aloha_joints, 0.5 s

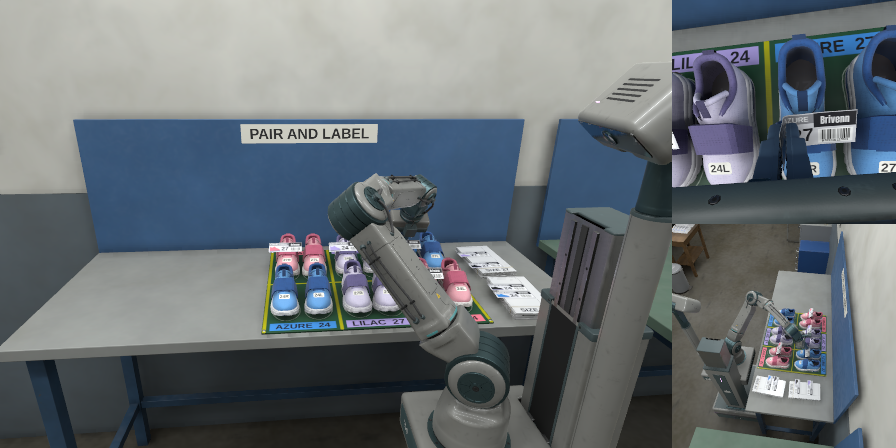R joints 26 44 -94 108 71 61 -51, 85 -541 93, 7 -51 -86, -100 -2 -7, 4. Torso joints 296. Base. Camera 402 646 585, -9 -94 -34, -100 9 1
[0.451, 0.771, -1.641, 1.889, 1.245, 1.071, -0.882, 0.04, 0.296, 0.000, 0.000, 0.000]

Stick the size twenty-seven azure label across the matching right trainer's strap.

[0.449, 0.779, -1.649, 1.890, 1.251, 1.079, -0.885, 0.06, 0.296, 0.000, 0.000, 0.000]
